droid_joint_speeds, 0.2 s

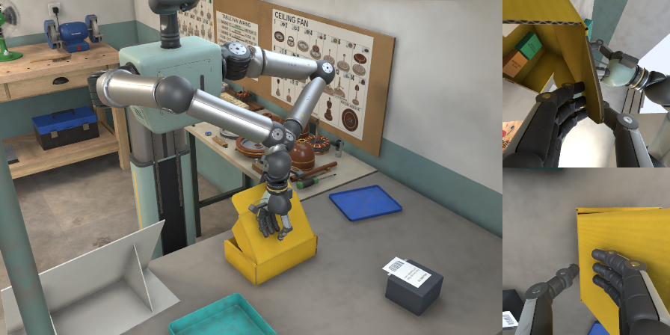R joints 105 -5 -127 70 -58 26 -17, 590 22 948, 0 0 -100, -100 -7 0, 20, tips 0 -20 145, 23 17 146, 0 18 147, -23 16 146. L joints 65 70 -115 131 25 -7 -109, 470 87 1020, 61 -77 -21, 36 2 93, 0, tips 0 10 145, 23 -9 148, 0 -6 146, -23 -2 145. Torso joints 788. Base. Camera 1515 -747 1834, -71 52 -48, 59 80 0

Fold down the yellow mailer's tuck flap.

[0.00, 0.00, 0.00, 0.00, 0.00, 0.00, 0.00, 0.84, 0.000, 0.000, 0.000, 0.000, 0.000, 0.000, 0.000, 0.000, 0.000, 0.000, 0.000, 0.000, -0.76, -0.61, -0.22, -0.76, 1.62, 0.99, -1.76, 1.00, 0.000, 0.000, 0.000, 0.000, 0.006, -0.003, 0.000, 0.000, 0.000, 0.000, -0.008, 0.007, 0.000, 0.000, 0.000, 0.00]
